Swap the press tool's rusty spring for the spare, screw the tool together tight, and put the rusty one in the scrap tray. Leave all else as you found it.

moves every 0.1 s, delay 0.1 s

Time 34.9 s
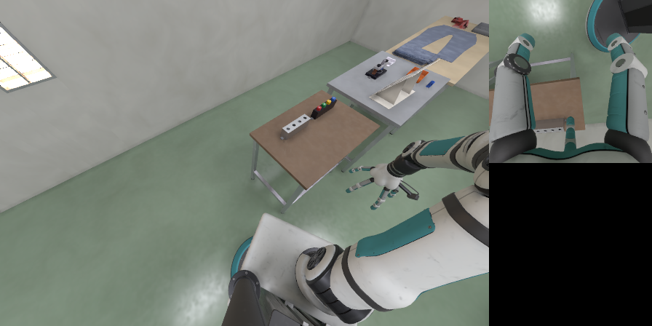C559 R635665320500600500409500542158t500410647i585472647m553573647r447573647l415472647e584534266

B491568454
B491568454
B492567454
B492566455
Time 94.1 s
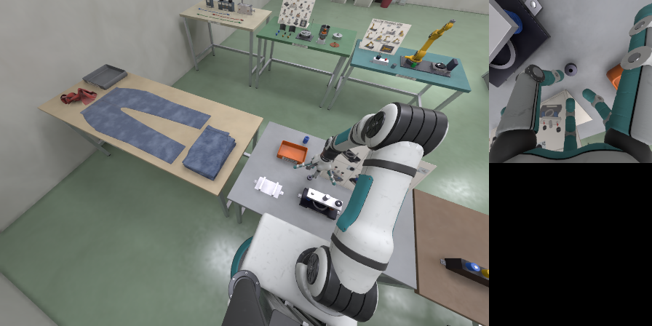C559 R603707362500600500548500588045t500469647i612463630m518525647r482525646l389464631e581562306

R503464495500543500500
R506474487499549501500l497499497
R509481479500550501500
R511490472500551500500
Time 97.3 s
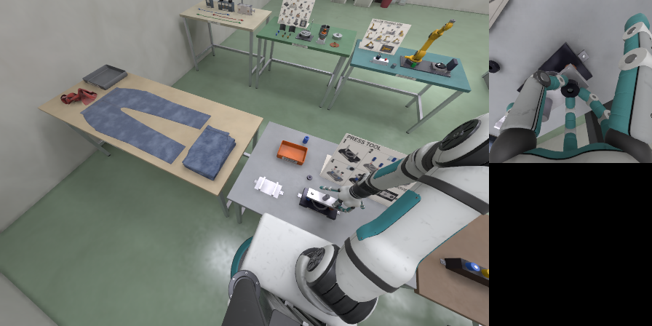C559 R622706314500600500450500413025t500480646i604466636m511517647r488516646l397466637e596550285

R498498499500459500500i494502504l503501502
R498498499500450500500i494502504m487474482r521480482l504501503
R500498498500446500500t500531478i493502504m489472481r522483483
R500498498500445500500m492470481r525485483l502501501
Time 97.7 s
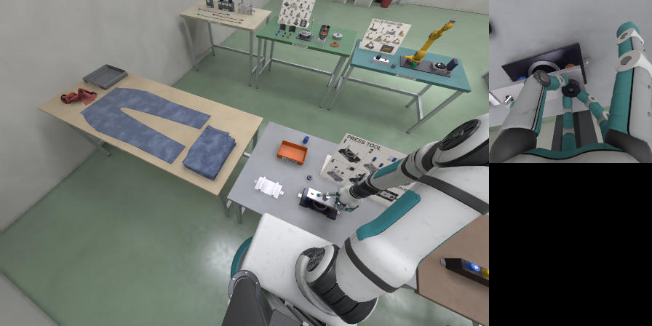C559 R622706315500600500502500400025t500481646i597468641m506520646r483512645l401468640e596550285

R500498498500445501500i496502502l498500499
R500498499500445501500t499531478i496502502m490470480
R502498500500445500500t499531478m485471479r519483483
R502498500501445500500
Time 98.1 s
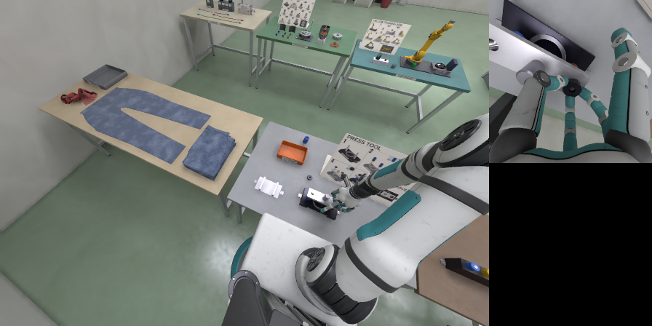C559 R622706314500600500572500431024t500481646i591470644m514518647r489515645l403469642e596550285

R501498501501446500500
R501498501500446500500
R500498502500445500500t500530479m482472478r517482484
R500498502500445500500
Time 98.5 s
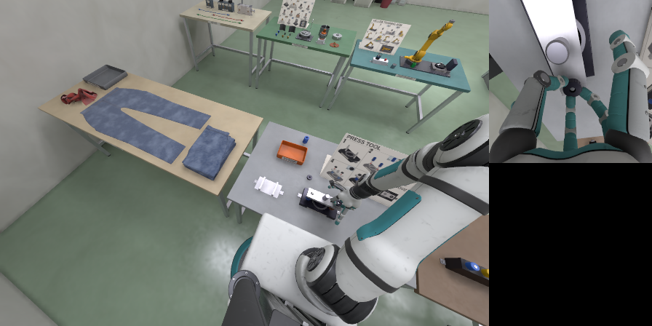C559 R622706314500600500600500503024t500481646i589471645m514518647r489515645l401468641e596550285

R499498501500446500500
R499498501500446500500m484471478r519483484
R498498501500446501500
R498498500500446501500
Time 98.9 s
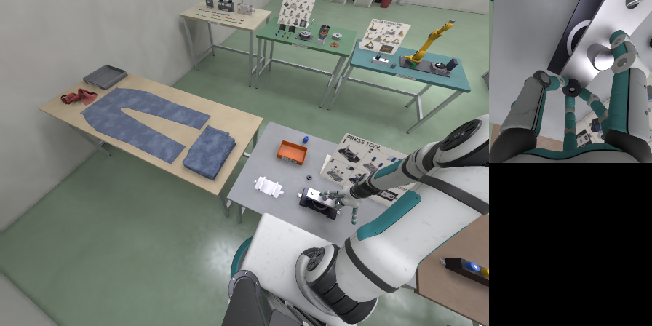C559 R623706314500600500569500573024t500481646i591471645m512519647r488515645l401468641e596550285

R497498500500445500500
R497498500500445500500
R496498499500446500500r520483483
R496498499500446500500
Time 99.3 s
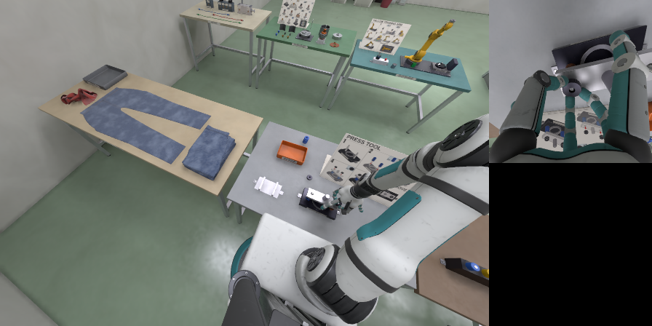C559 R623706315500600500496500600024t500481646i590471645m513518647r488515645l401468641e595550285

R496498498500445500500
R496498498500445500500
R496499497499446500500m484470477r520484483
R497498497499446500500
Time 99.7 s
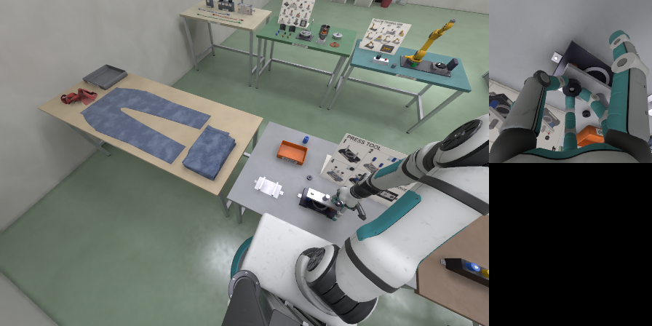C559 R623706315500600501426500568024t500481646i589471645m513518647r489515645l401468641e595550284

R497498496500446500500
R498499496500446501500
R498498495499446501500t500527482m484473480r515483486
R499498495500451500500t500513493m492487492r509493494
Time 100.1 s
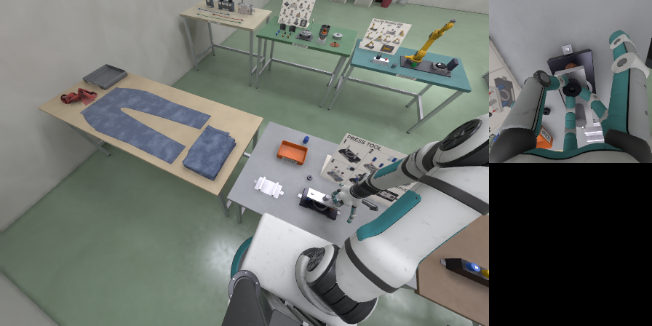C559 R623706315500600500400500496024t500481646i589471645m513518647r489515645l401468641e596550284

R499499496500460500500t500500499m501500500r501500500
R500498496500474500500t500499500m501500500r501501500
Rm502500500
Rt500501499m501501500r501501499
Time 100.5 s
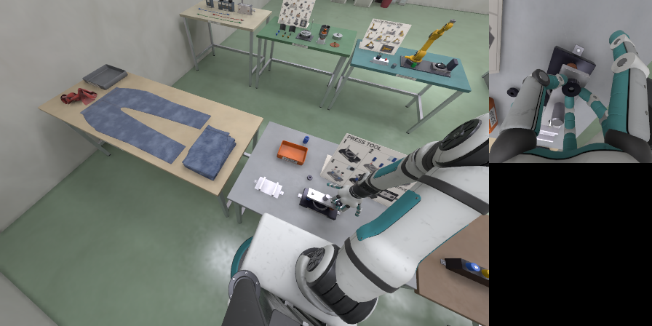C559 R622706315500600500418500442028t500478647i589471645m513519647r486516646l401468641e596549285

Rt500500499m502502500r500501499
Rt500496499i504499498m503505500r498505499l498499498
Rt500494499i513496492m503505500r496507500l494498496
Rt500494500i518494489l495498496
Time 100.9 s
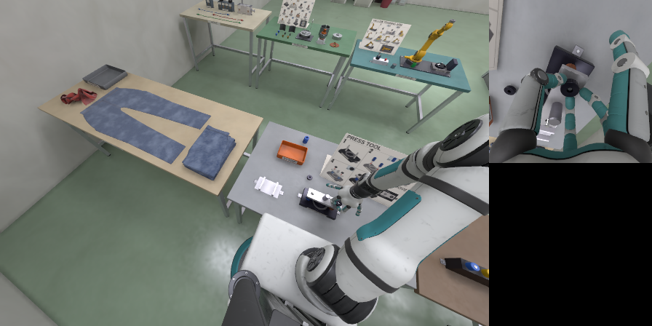C559 R622706314500600500420500441032t500476646i590471645m515520647r486518646l401468641e596549285

Rt500497501i515495490l488496491
Ri511496491r499501501l491497493
hold
R500497499500508500500i505498495
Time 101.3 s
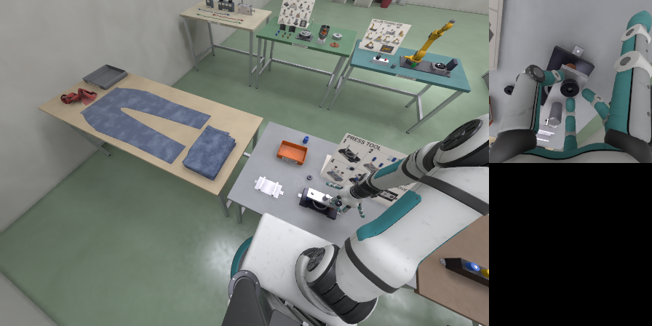C559 R622706314500600500420500441043t500470647i607466634m517524647r483524646l394466636e596549285

R500495499500522500500l496499496
R499494499500536500500l496499496
R499494499500546500500i505498495
R500496499500551500500l498499498
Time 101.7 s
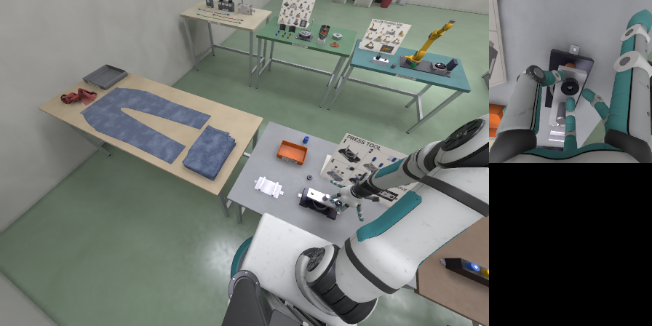C559 R622704314500600500406500467043t500470647i608465634m517524647r483524647l391465633e595548284

R500498500500553500500
R500499500500554500500i502499498
R500499499500554500500l496499496
R500499498500553500500
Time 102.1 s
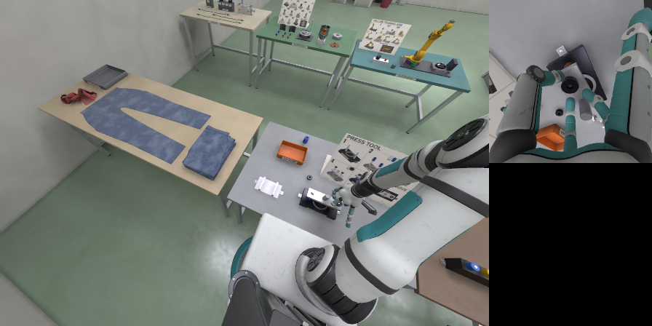C559 R622703315500600500409500542043t500470647i609464633m517524647r483523647l391465633e594548283

R500499499500553500500i504499496
R500500499500554500500
R500500499500554500500
R500500499500553500500
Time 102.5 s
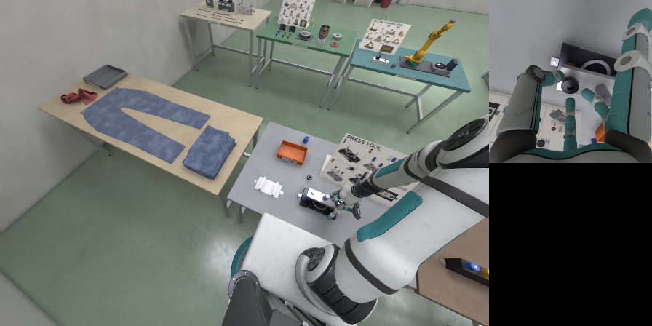C559 R622703314500600500466500594043t500470647i609464633m517524647r483524647l391465633e594548284

R500499499500553500500
R500499499500553500500
R500499499500554500500
R500500499500554500500
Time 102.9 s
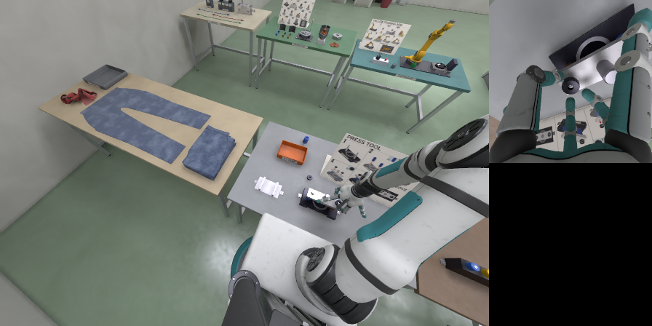C559 R622703314500600500542500591043t500470647i609464633m517524647r483524647l391465633e594548283

R500500499500553500500
R500499499500553500500
R500499499500553500500
R500499499500553500500
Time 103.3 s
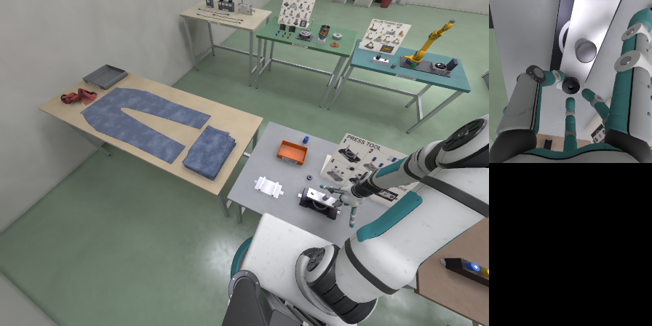C559 R622704314500600500594500534043t500470647i609464633m517524647r483524647l391465633e595548284

R500500499500554500500
R500500499500554500500
R499499498500553500500
R499499498500553499500
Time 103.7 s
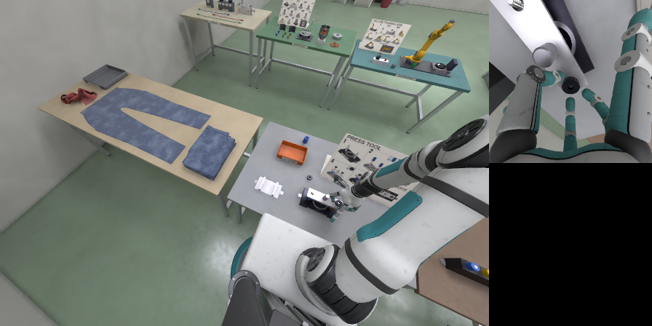C559 R622704315500600500590500457043t500470647i609464633m517524647r483524647l391465633e595548284

R500500499500553499500t500502499m500499499r501499499
R500502500500553500500t500506497i503499497m497495498r503496498l498499498
R500503499500554500500t500502500i504499496m500499500r501499500l496498497
R500504499500554500500t500505499i503499498m497496499r503497499l498499498
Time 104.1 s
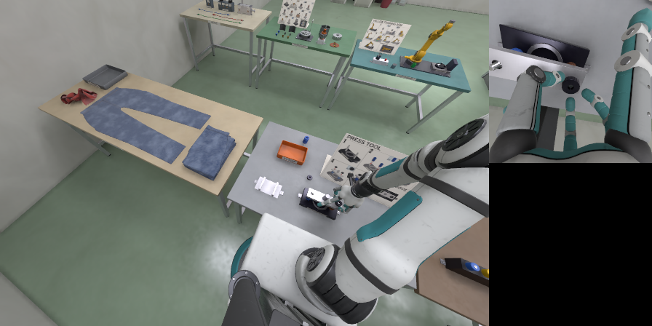C559 R622704315500600500534500406039t500473646i609464633m516523646r484522646l391465633e595548284

R500504499500550500500t500499501i504499496m500500501r500500501l497499497
R500502499500543500500t500502501m498497501r502497501
R500501499500531499500t500503501
R499500499500516499500m497496500r502496500
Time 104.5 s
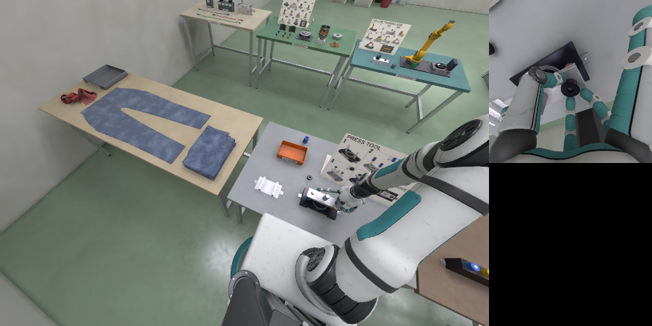C559 R622706314500600500463500407035t500475646i611464630m515521646r485521646l388464630e596550285

Rt500501499m499499499r501499499
Rt500505498i498500502m497496498r503496498l502500501
R500499498t500509495i495501504m495494496r505494496l506502505
Rt500511495i494502505m494492496r506492496
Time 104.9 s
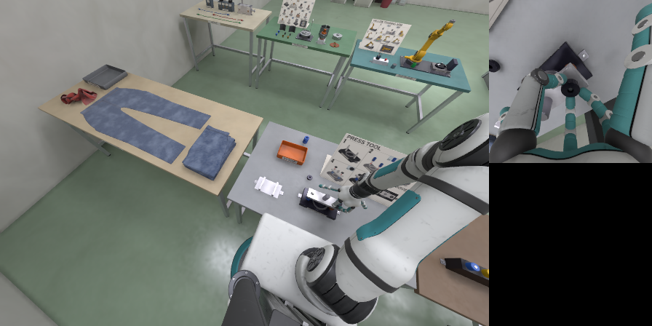C559 R622706315500600500450500414029t500477646i612464629m513518646r487518646l388464630e596550285

Ri494502505m495493496l506502505
Rt500511495i494502505m495493496r506492496l506502505
Rt500512494i494502505m495493496l506502505
Ri494502504l506502504
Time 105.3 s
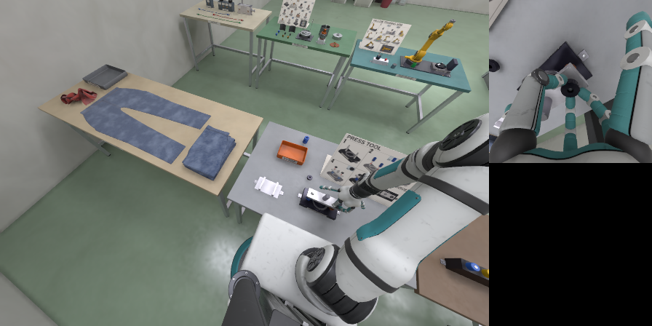C559 R622706314500600500450500413026t500478646i605465635m512517646r488517646l395466636e596550285

Ri494502504m495492496l506502504
Ri494502504r506492495l506502504
R500498498500499500500i493502504l507502504
R500498498500488500500i493502504
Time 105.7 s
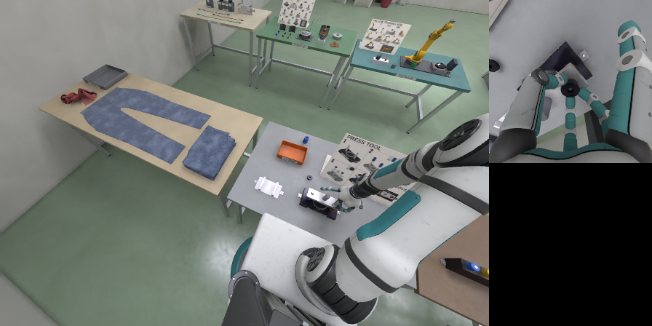C559 R622706314500600500450500413026t500478646i598468640m512517646r488517646l402468641e596550285

R500498498500474500500
R499498499500461500500i495502502l504501502
R499498499500452501500
R500498499500448501500
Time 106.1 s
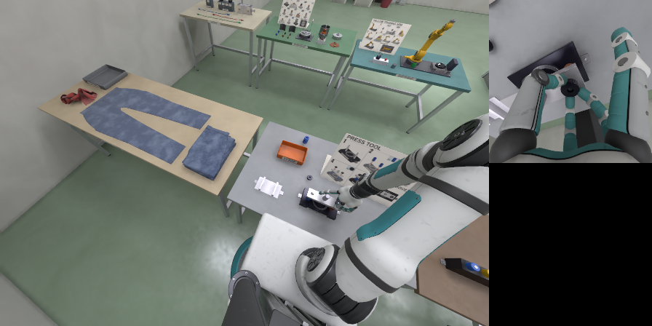C559 R622706314500600500481500402026t500478646i591470644m512517646r488516646l408470644e595549285

R500499499500447500500
R499498499501447500500
R499498499501447500500
R499499499500448500500
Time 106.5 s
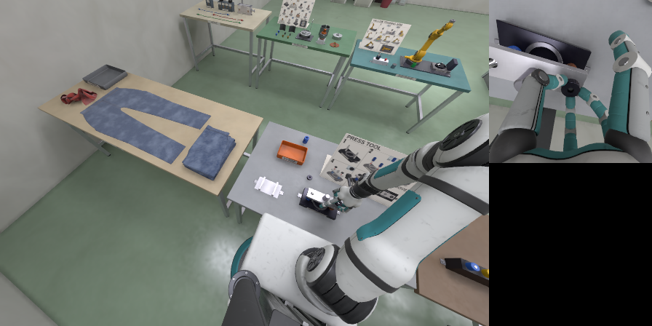C559 R622706314500600500555500417026t500478646i589471645m513517646r488517646l410470645e595549285

R499499499500448500500
R499498499500447500500
R499498499500447500500
R499499499500448501500
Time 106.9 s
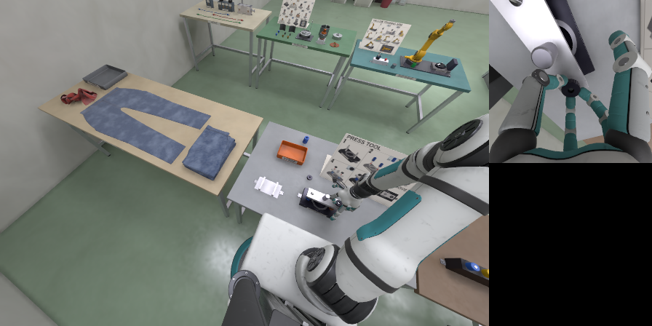C559 R622706314500600500598500479026t500479646i589471645m513518646r488517646l410470645e595549285

R499499498500447501500
R499498498500446500500
R498498498500446500500
R498499498500445500500
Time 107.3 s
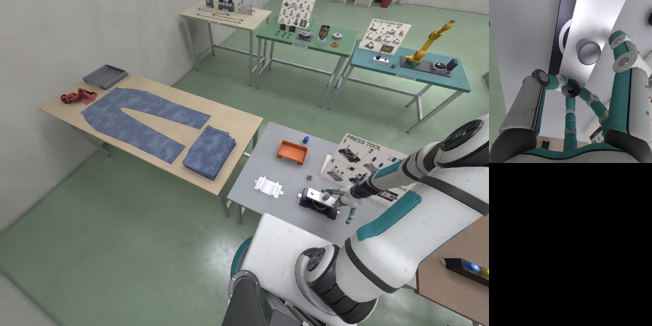C559 R622706314500600500584500554027t500479646i589471645m512518646r488517646l410470645e596549284

R499499498500445500500t500510495m495490495r506490494l501501500
R499498498499446500500
R498498498499447500500
R498499498500447500500
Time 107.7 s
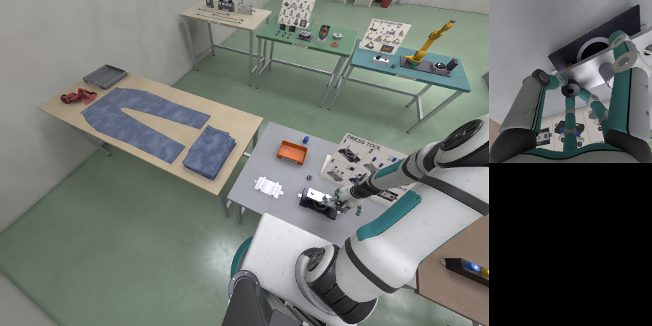C559 R622706314500600500520500598027t500479646i589471645m512518646r487517646l411471645e595549284

R499499498500448500500
R499498498500448500500m498490495r509491494
R499498498500447500500
R499499498500447500500
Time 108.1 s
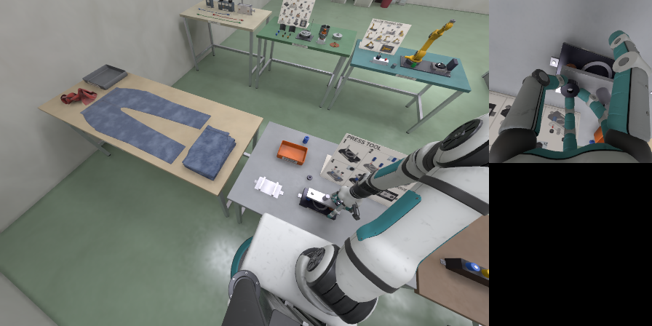C559 R622706314500600500446500584026t500479646i589471645m511518646r486517646l411471645e595549284

R499499498499448500500
R499498498499448500500
R499498498500448500500
R499499498500447500500
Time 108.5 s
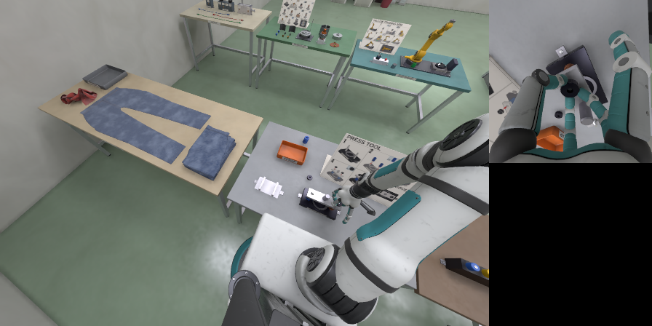C559 R622706314500600500402500522026t500478646i589471645m511517646r487516646l411471645e595549285

R500499498500450500500t500506497m498495498r504496497
R500498498500457501500t500501500m499500500r500499500
R500498498500469501500t500500499m500501500r499501500
R500499498500484500500t500500499
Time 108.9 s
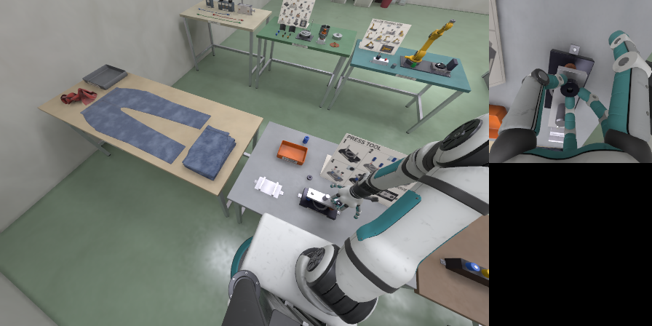C559 R622706314500600500412500453027t500477647i589471645m512517646r487516646l411471645e595549284

Rt500500499m501501500r500501500
Rt500499500r500502500
Rt500498500i502499499m503503500r499503500l498499499
hold
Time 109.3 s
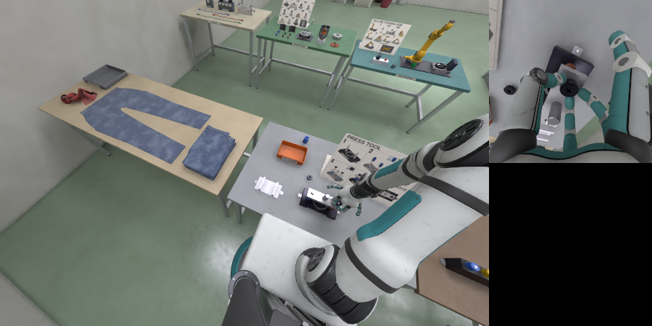C559 R622706314500600500420500441030t500475646i589471645m512518646r486518646l411471645e595549285

Rm502502500
R500499500i510497495r499501500l490497494
Ri513496493m501501500r499502500l484495490
R500500500t500499500i516495490l484495490
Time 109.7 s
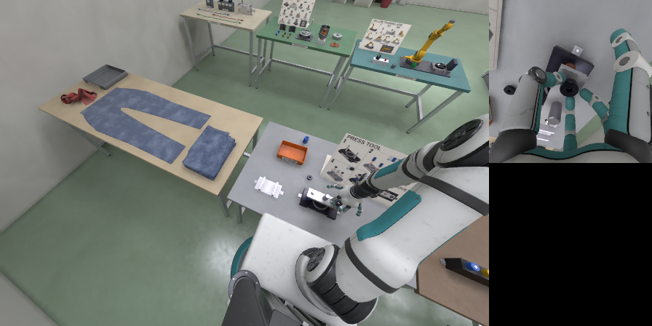C559 R622705314500600500419500441035t500474646i592470643m514521646r485520646l408470643e595549285

Ri512496491m501501501r500501501
Ri509497492l493498494
R500499499500502500500i506498495l495498495
R500498499500513500500
